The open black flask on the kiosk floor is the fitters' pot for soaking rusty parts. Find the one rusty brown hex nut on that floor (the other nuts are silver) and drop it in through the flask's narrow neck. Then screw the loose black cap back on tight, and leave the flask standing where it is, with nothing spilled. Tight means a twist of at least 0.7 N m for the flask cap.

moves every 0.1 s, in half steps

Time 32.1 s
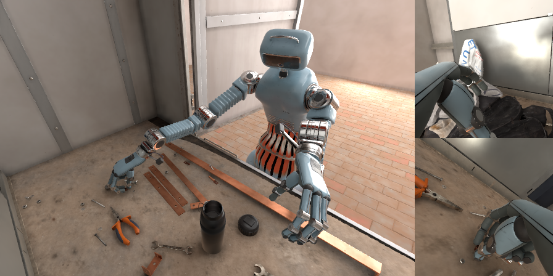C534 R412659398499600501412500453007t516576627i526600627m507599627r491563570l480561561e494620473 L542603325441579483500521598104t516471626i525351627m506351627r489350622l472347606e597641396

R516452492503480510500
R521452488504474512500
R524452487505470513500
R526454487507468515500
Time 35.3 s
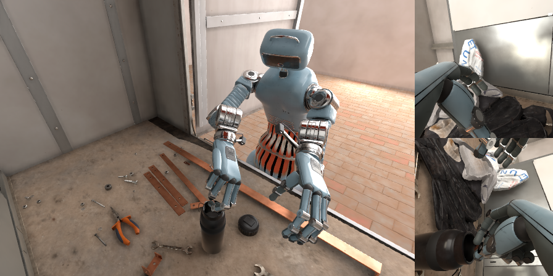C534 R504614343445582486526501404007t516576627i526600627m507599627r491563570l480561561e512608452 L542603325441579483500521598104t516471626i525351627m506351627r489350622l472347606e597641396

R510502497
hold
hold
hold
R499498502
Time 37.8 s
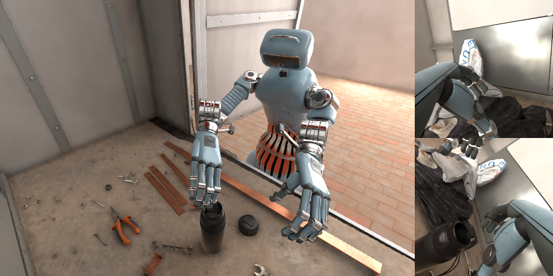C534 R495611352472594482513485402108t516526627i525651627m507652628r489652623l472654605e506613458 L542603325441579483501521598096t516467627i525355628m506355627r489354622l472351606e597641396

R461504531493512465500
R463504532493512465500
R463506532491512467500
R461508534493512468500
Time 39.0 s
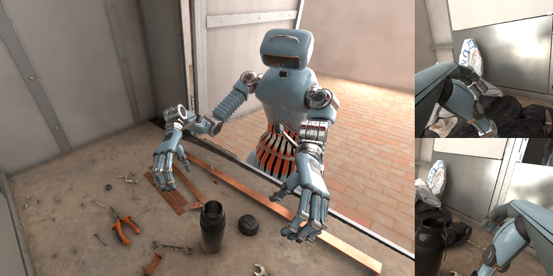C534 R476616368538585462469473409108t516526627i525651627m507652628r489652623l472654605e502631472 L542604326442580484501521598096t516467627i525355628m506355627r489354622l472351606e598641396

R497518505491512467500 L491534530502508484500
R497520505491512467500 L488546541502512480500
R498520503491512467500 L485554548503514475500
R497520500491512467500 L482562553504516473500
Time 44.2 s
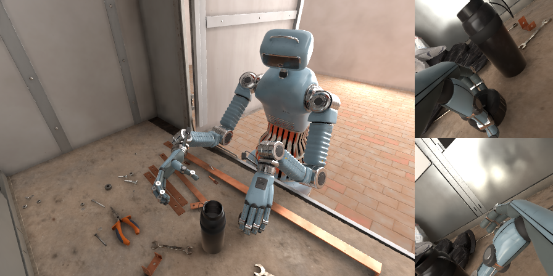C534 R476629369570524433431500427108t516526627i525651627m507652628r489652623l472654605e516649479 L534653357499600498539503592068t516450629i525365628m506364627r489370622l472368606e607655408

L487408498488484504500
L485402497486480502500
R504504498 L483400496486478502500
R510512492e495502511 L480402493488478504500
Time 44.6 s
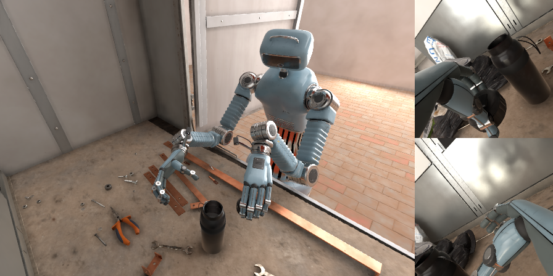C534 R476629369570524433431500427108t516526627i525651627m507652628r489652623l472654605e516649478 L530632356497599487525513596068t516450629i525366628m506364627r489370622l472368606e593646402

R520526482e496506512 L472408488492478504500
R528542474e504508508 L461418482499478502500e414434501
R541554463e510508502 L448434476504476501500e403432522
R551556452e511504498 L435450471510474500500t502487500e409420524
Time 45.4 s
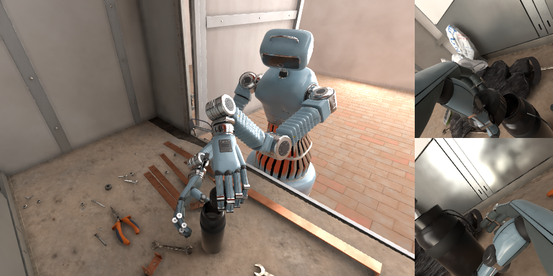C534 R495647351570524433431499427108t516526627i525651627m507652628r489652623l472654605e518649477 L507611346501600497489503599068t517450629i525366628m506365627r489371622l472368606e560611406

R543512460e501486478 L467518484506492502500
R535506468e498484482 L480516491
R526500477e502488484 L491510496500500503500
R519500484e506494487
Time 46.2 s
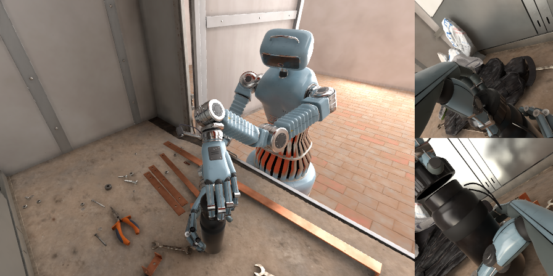C534 R504649342570524433431500427108t516526627i525651627m507652628r489652623l472654605e519646472 L502614343500600500485500599068t517450629i525366628m506365627r489371622l472368606e557606408

hold
Rt500504500i500495500m500495500r500496500l500496502 L500502500
L500508500
Rt500504502i500495500m500495500r500496500l500494501 L500512503
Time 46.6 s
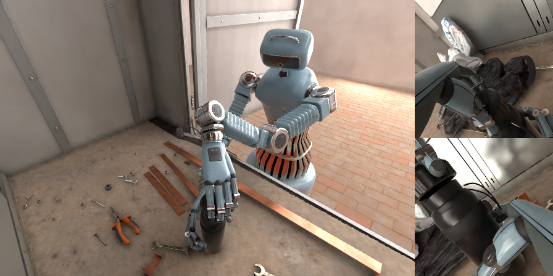C534 R504650342570524433431500427102t517529627i525647627m507648627r489649623l472650607e519646472 L502615343500600500485500599068t517450629i525366628m506365627r489371622l472368606e557606408

R502500501t499503502i500495500m500495500r500496500l500496499 L500514503
Rt500506500i500495500m500495500r500496500l500496499 L500516500
Ri500495500m500495500r500496500l500496499 L500516500
Ri500495500m500495500r500496500l500495500 L502512501
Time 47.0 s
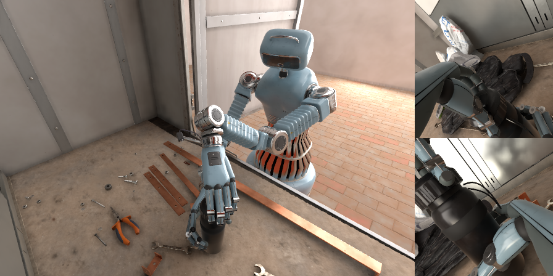C534 R504650342570524433431500427091t516534629i525641627m507642627r489645623l472645606e519646472 L502619343500600500485500599068t517450629i525366628m506365627r489371622l472368606e558609408

Rt500502498i500495500m500495500r500495500l500495500 L502506501
Rt500503499i500495500m500495500r500495500l500495500 Li498514500r500503500
Rt500503500i500495500m500495500r500495500l500495500
Rt500497499i500495500m500495500r500495500l500495500
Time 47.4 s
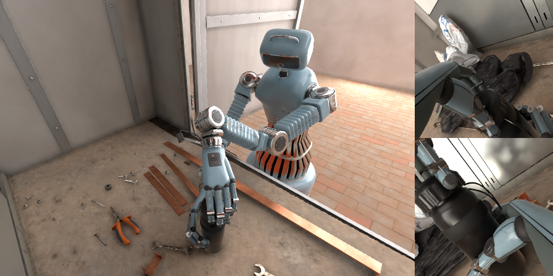C534 R504650342570524433431500427083t516536627i525635627m507636627r489639623l472638606e519646472 L502620343500600501485499599068t517450629i525366628m506365627r489372622l472368606e558610408

Ri500495500m500501500r500495500l500495500
Rt500503501i500498501m500499500r500493500
Rt500511502i499494501m500497500r500498500 L502502501498508499500
Rt500517502i499489501m500494500r500497500 L503502500498528499500
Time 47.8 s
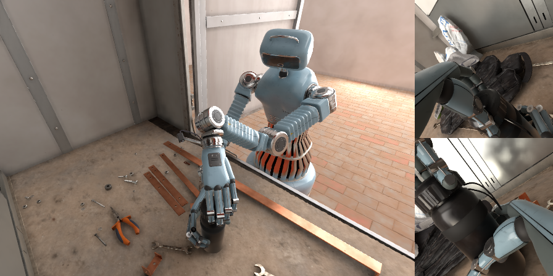C534 R504650342570524433431499427080t516538628i525633628m507635627r489635622l472633606e519646472 L502620343500600500487500599068t517450629i524366628m506365627r489372622l472368606e558611408

Rt500516501i499488500m500493500r500496500 L503502500500552500500
R499500502t500515501i499487500m500492500l500499500 L503502500500574500500
Rl500498500 L504502498499590502500
Rr500495501 L506502499499596502500
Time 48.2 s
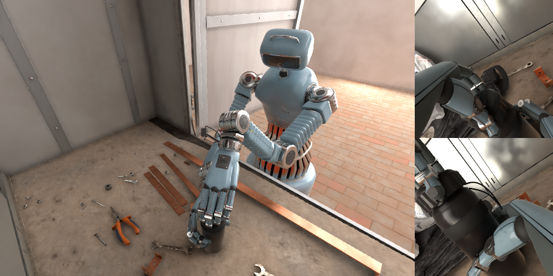C534 R505650342570524433431499427075t516542628i525632628m507635627r489636622l472632606e519646472 L503620343500600501539499592068t518450629i524366628m506365627r489372622l472368606e569623402

Rm500492500 L505502496497596500500t499486500r500500501
R500500500 L505500496497594500500
L505500496499594502500
R500500500 L503500495500596503500t499486499r500502500
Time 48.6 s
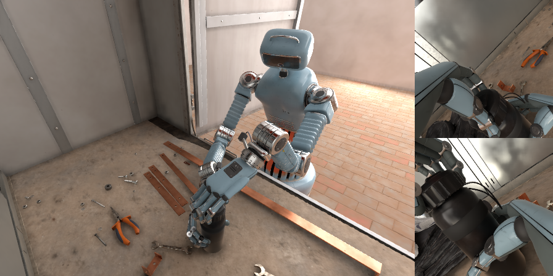C534 R504650342570524433431499428075t516542628i525632628m507635627r489636622l472632606e519646472 L503620343501600500590499543068t517450629i524366628m506365627r489372623l472368606e579623393

L501500496500586503500
L501500496500566503500
L501498498499542502500
L500498500498520503500
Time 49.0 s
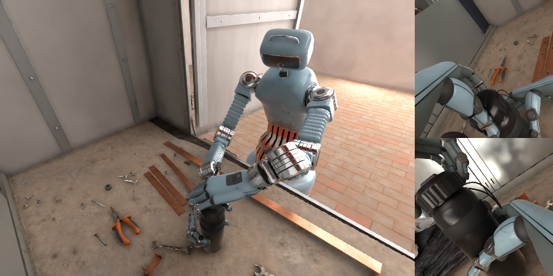C534 R504650342570524433431499428075t516542628i524632628m507635627r489636622l472632606e519646472 L504620342501600500600499493068t516451628i524366628m506365627r488372623l472368606e580608387

hold
hold
hold
L500500500t500491500i500508500m501505500r500501500
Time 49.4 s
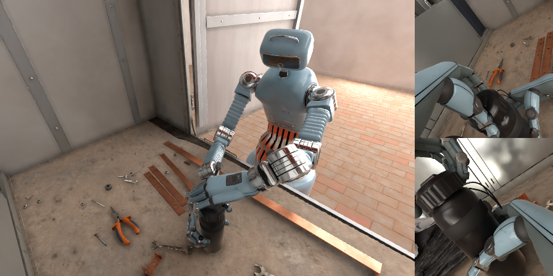C534 R504650342570524433431499428075t516542628i524632628m507635627r489636622l472632606e519646472 L504620342501600500600499491068t516451628i524366628m506365627r488372623l472368606e580608387

Lt500499500i500501500m500501500r500501500
Lt500502500i500498500m500498500r500498500l500498500
Lt500504500i499496500m500496500r500496500l500496500
Lt500508500i500494500m500494500r500489500l500490500
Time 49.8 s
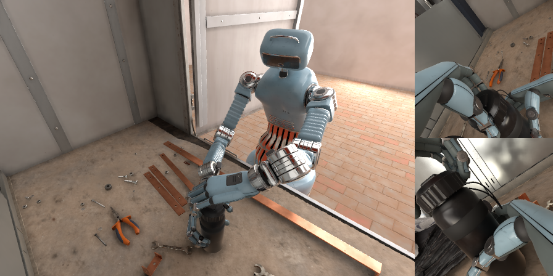C534 R504650342570524433431499428075t516542628i524632628m507635627r489636623l472632606e519646472 L504620342500600500600500491074t516454628i524364628m506363628r488371623l472366606e580608387

R500500500 L500500500t500509499i500494500r500489500
Rl500498501 Li501499500m500499500r500492499l500494500
Lt500503500
L500500500500492500500t500499500
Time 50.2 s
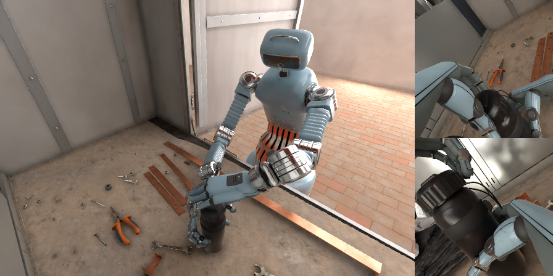C534 R505650342570524433431499427075t516542628i524632628m507635628r489636623l472632606e519646472 L504620342500600500600500491086t516462627i525360628m506360628r488360623l472357606e580608387

L502500501500474500500t500499500
R500500500 L500500503501452498500
L499500504501428498500
L498498503500412500500e487564540
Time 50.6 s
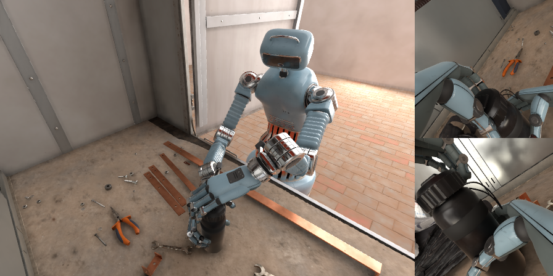C534 R505650342570524433431499427075t516542628i524632628m507635628r489636623l472631606e519646472 L504620343501600500596499527084t516461627i525361628m506360628r488360622l472357606e581620390

L498498503500406500500
L497500505500406500500
L495500504500408500500
L494498501501408498500
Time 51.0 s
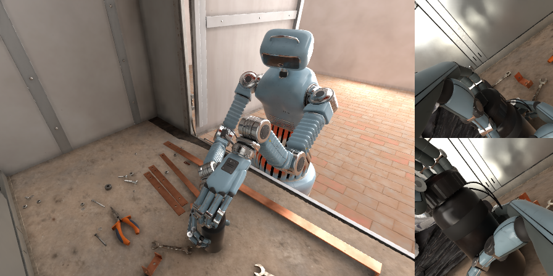C534 R505650342570524433431499427075t516542628i524632628m507635628r489636623l472631606e519646472 L503620343499600501555500584084t516461627i525361628m506360628r488360622l472357606e573625399

L494498501500406497500
R498500499 L496498502500412497500
L499498502500432497500
L500498500500456497500
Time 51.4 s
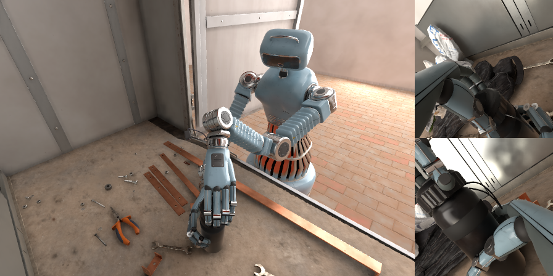C534 R505650342570524433431499427075t516542628i524632628m507635628r489635623l472631606e519646472 L502620343499600501494499600084t516461627i525361628m506360628r488360622l472357606e560613407

R499500502 L500500500498480499500
Rt499512501i500486500
hold
hold
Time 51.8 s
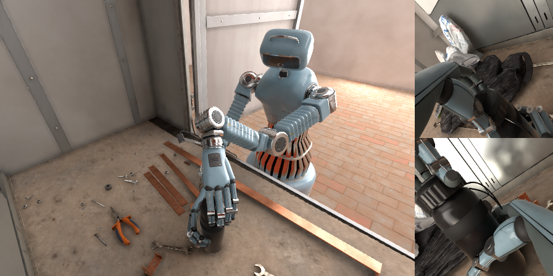C534 R505650342570524433431499427075t516542628i525632628m507634628r489635623l472631606e519646472 L502620343500600500485500599084t516461627i525361628m506360628r488360622l472357606e558610408

Lt500498500i500502500m500502500r500503500l500502500
Lt500495501i500504500m500504500r500505500l500505500
Li500504500m500504500r500505500
R500500500 Lt500495501i500505500m500505500r500505500l500504500
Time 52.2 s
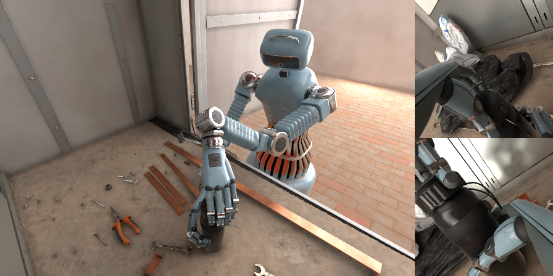C534 R505650342570524433431499427074t516542629i525631628m507634628r489635623l472631607e519646472 L502620343500600500485500599077t516458628i525364628m506363628r488364622l472362606e558610408

Lt500497500i500505500m500505500r500505500l500504500
Lt500501500r500505500l500505500
L502498501t500499500i500502500m500501500
Lt500492501i499506501m500502500
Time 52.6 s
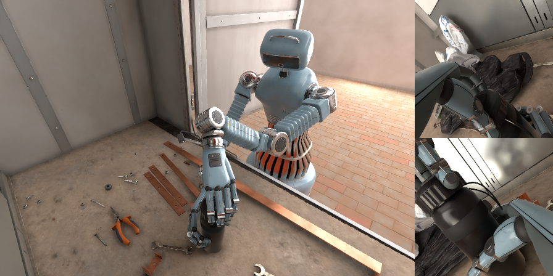C534 R505650342570524433431499427074t516542629i525631628m507634628r489635623l472631607e519646472 L502620343500600500485500599074t516457628i525367627m506366628r488370622l472367607e558610408

R500500500 Lt500485501i499510501m500505500
L500500500500514500500t500485501i499511501
L502500501500534500500t500486500i499513500m500508499r500502500l500501500
L503500500500558500500i499514500
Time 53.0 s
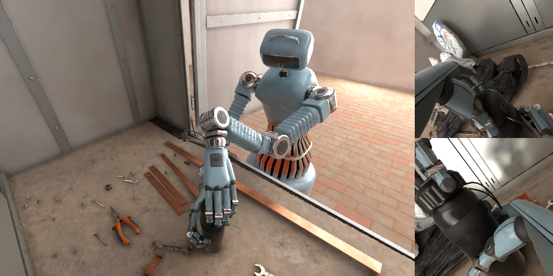C534 R505650342570524433431499428074t516542629i525631628m507634628r489635623l472631607e519646472 L502620343500600500498500600069t516452629i525367628m506366628r488370622l472368607e561615406

L504500498500580500500l500501500
L506500499500590500500
R499500502 L506500499500594500500
L504500498499594502500
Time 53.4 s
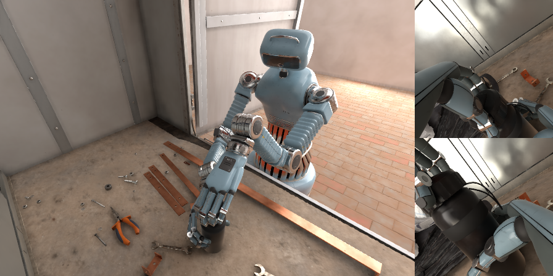C534 R505650342570524433431499428074t516542629i525631628m507634628r489635623l472631607e519646472 L503620343501600501560499580069t516452629i525367628m506366627r488372622l472369606e573625399

L502498497499594502500
L502498497499594502500
R500500500 L503498495500594503500
L503498495500580503500t500486500r500501500l500501500
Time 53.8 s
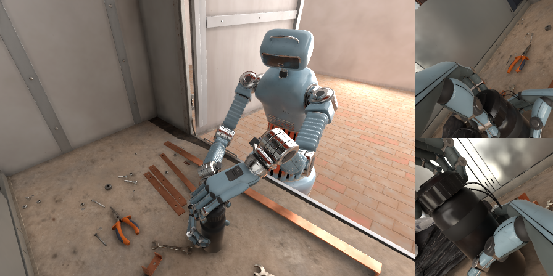C534 R504650342570524433431499428074t516542629i525631628m507634628r489635623l472631607e519646472 L503620343501600500598499520069t516452629i525367628m506366627r488372622l472369606e580618390

L501498496500560503500
R502500501 L500498497502534501500
L501496498500512500500
L503498500499502502500
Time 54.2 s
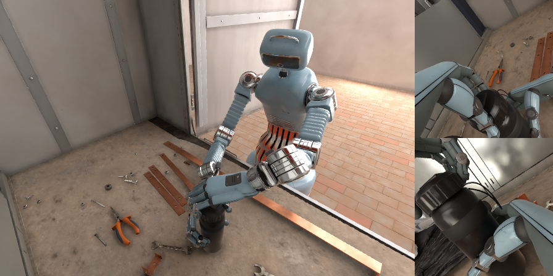C534 R504650342570524433431499428074t516542629i525631628m507634628r489635623l472631607e519646472 L503620343501600500600499490068t516452629i525367628m506366627r488372622l472370606e580608387

R504500498
hold
R504500501
Lt500490500i499510500m500506500
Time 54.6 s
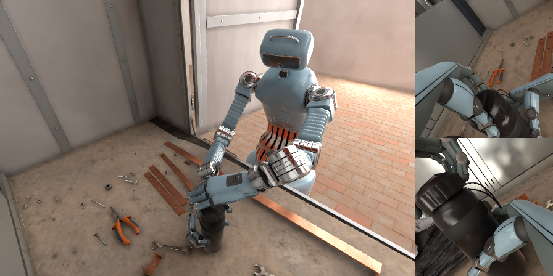C534 R504650342570524433431499428074t516542629i525631628m507634628r489635623l472631606e519646472 L504620342500600500600500491068t516452629i525367628m506366627r488372622l472370606e580608387

Lt500497500i500503500m500502500
R503500500 Lt500501500i500499500m500499500r500499500l500499500
R500500500 L499498502t500503500i500497500m500497500r500496500l500496500
Lt500505500i500495500m500495500r500494500l500495500
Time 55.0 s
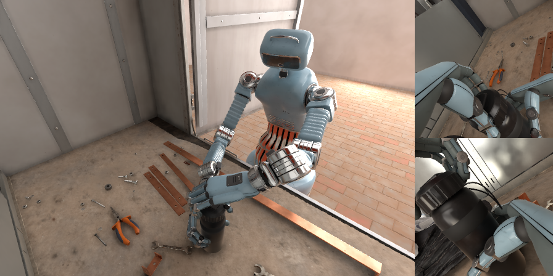C534 R504650342570524433431499427074t516542629i525631628m507634628r489635623l472631606e519646472 L504620342500600500600500491073t516454629i525365627m506364628r488371622l472368607e580608387

L500498500l500495500
R502500501 Lm500498500
Rt501512500m499492500l499498501 Lt500503499r500493500l501496500
L500500500500496500500t500503499l501496500
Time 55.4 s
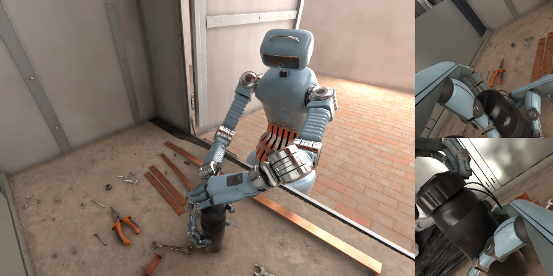C534 R505650342570524433431499427075t516542628i525631628m507634628r489635623l472631607e519646472 L504620342500600500600500491081t516458628i525361627m506361628r488365622l472363606e580608387

R497500500 L499500502500478500500m501500500l500496500
L499500504500456500500l500497500
L499500504500432500500t500501500
L498500503501414498500l500499500
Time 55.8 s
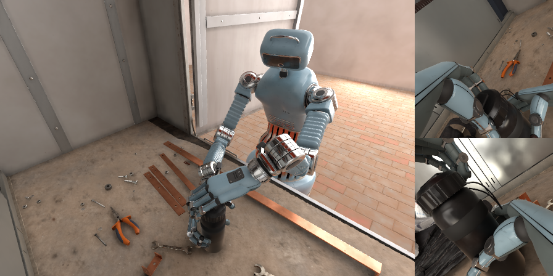C534 R505650342570524433431499427076t517540628i525631628m506634628r489635623l472631607e519646472 L504620342500600500597500523083t516460628i525361627m507361628r488360622l473358606e581619390

L497500505503408500500e476544542
L497500505500406500500
L496498502498406499500
R500500500 L497498500501406498500
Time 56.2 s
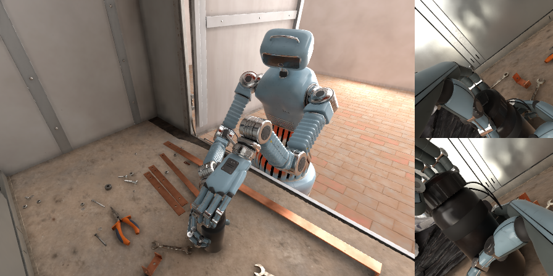C534 R505650342570524433431499427076t517540628i525631628m506634628r489635623l472631607e519646472 L503620343500600501557500582084t516461628i525361627m507361628r488360622l473357606e574625399

L497500500501406498500
L496500502500412497500
L497498500498430496500
Ri499488500m500493500l501499500 L499498502498450496500
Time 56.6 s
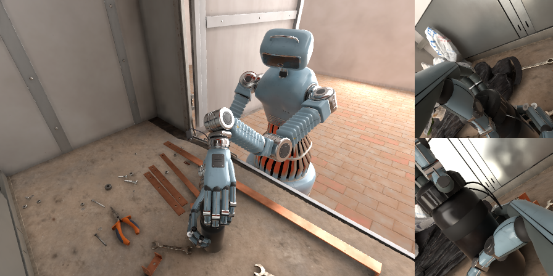C534 R505650342570524433431499427076t517540628i525631628m506634628r489635623l472631607e519646472 L502620343499600501497499600084t516461628i525361627m507361628r488360622l473357606e561614406

L502498501498474499500
R497500500
L500500500
hold
